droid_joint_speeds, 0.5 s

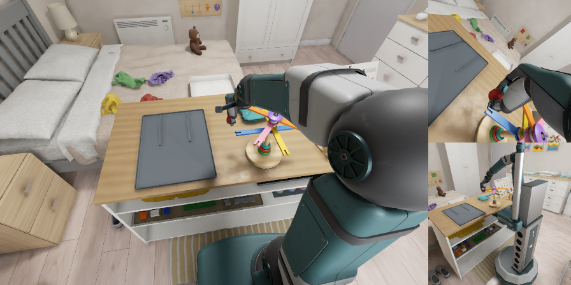R joints -5 1 122 20 0, 536 54 1036, 2 0 -100, 100 8 2, 16, tips 15 25 125, 16 67 125, 7 45 64. Torso joints 577. Base. Head -6 50. Camera 17 166 1525, 64 -6 -77, -10 -100 0

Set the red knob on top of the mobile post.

[0.48, -0.03, -0.16, 0.18, 0.00, 0.99, 0.000, 0.000, 0.000, 0.000, 0.000, 0.000, 0.000, 0.000, 0.000, 0.000, 0.000, 0.000, 0.000, 0.00, 0.00]
